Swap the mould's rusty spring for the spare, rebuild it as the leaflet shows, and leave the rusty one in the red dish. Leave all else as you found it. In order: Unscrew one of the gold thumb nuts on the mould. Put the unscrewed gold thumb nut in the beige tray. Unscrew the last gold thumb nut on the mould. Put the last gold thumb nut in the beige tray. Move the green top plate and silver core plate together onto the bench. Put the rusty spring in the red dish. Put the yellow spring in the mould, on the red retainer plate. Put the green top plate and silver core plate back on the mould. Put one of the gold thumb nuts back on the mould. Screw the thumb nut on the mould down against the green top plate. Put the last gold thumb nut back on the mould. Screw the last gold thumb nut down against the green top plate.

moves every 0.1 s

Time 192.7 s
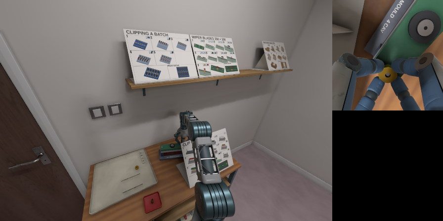C527 R534669427500600500514500599023t500479657i522500657m500521657r480500657e540585358

R500500500500560500500i485501493r517501491e499498500
R500500500500560500500i486501493r517501491
R501500500500560500500i486501493r517501491
R501500500501560500500i486501493r517501491
R501500500501560500500i486501493r517501491
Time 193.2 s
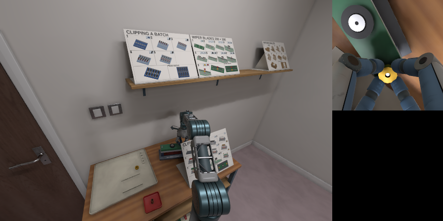C527 R534670427500600500595500531022t500479657i521500657m500521657r480500657e538583358

R501500500500560500500i486501493r517501491e498499501
R501500501500560500500i486501494m500482491r517501492
R501500500500560500500i486501494r517501492
R501500500500561500500i486501494r517501492
R501500500500561500500i486501493r517501491
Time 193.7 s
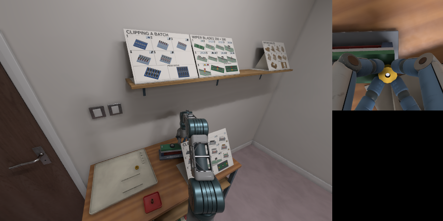C527 R534670427500600500570500428022t500479657i521500657m500521657r480500657e536582358

R501500500500559500500t500510496i488501494m500483492r516501492
R501500500500540500500t500504498i494501498m500492497r507501497e499499500
R501500500500514499500t500499500i501500500m500501500r499500500
R501500500500483499500t500497500i503500500m500503500r497500500
R501501500500458500500t500496500i505500500m500504500r496500500
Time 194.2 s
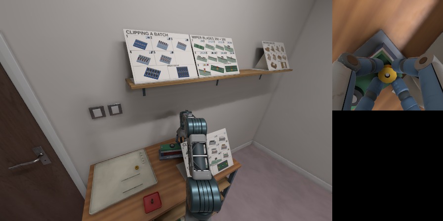C527 R535670427500600500529500404026t500477657i522500657m500523657r477500657e535581359

R500500500500444500500t500493500i507500500m500507500r493500500
R500500500500440500500r493500500
R499500500500440500500e507504499
R499500500500441500500r498500500
R501500500500441500500m500501500
